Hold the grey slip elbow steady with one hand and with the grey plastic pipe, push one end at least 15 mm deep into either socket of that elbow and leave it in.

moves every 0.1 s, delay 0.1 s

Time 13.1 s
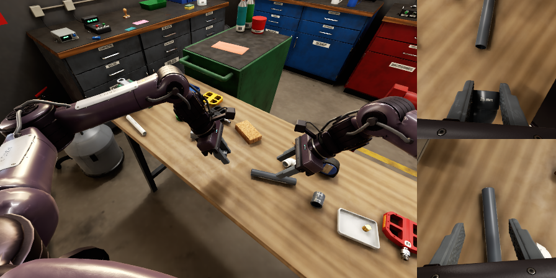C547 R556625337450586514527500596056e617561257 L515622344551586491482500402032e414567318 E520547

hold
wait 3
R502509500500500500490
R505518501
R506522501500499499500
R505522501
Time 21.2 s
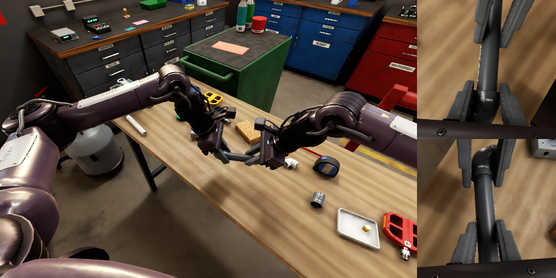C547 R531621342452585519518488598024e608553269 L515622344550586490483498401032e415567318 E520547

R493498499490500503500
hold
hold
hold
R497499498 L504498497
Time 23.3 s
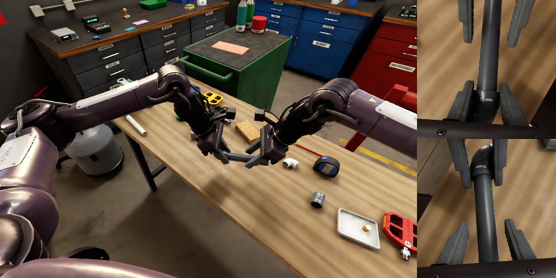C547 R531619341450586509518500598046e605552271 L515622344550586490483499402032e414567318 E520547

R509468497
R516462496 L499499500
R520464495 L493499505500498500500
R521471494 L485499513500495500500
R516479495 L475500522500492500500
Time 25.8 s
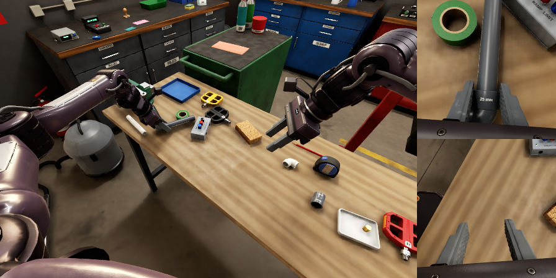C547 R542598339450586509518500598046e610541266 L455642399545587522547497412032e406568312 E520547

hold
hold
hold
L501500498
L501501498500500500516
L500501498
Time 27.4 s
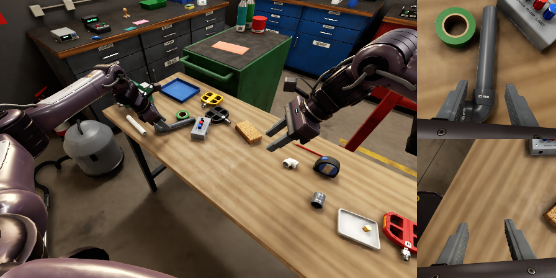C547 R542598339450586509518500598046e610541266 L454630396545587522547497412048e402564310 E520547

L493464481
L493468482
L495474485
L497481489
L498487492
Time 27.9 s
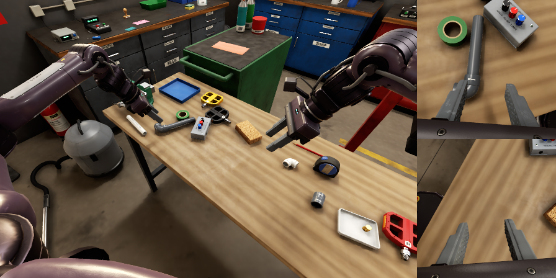C547 R542598340450586509518500598046e610541266 L451616389545587522547498412048e395559305 E520547

L499494495
hold
hold
L501499498
hold
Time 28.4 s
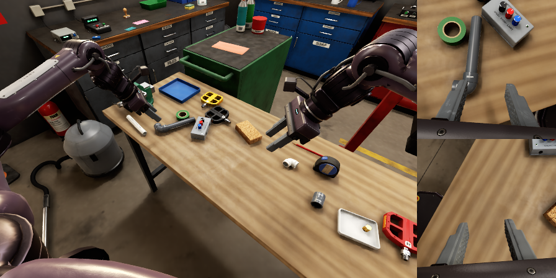C547 R542598340450586509518500598046e610541266 L451616388545587521547497412048e394559304 E520547

hold
hold
hold
hold
hold
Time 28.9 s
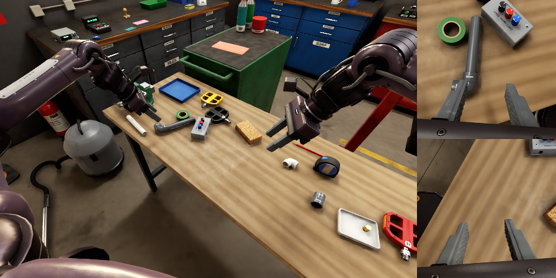C547 R542598340450586509518500598046e610541266 L451616388545587521547497412048e394559304 E520547

done
